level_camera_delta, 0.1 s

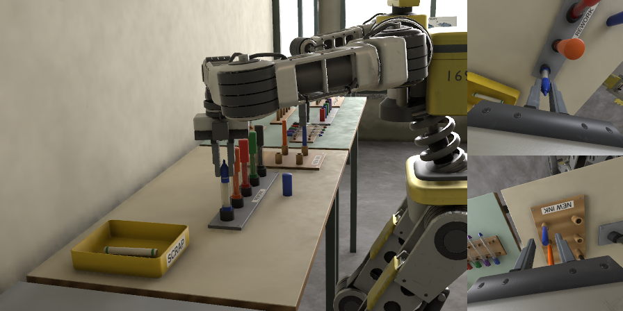R 190 349 1545, 0 100 0, -29 0 -96, 40. L -37 345 1085, 0 100 0, 100 0 -6, 17. Base. Camera 464, -1 28 96, 100 5 0

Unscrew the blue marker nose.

R500500500 L500499502500441500483 B500500500
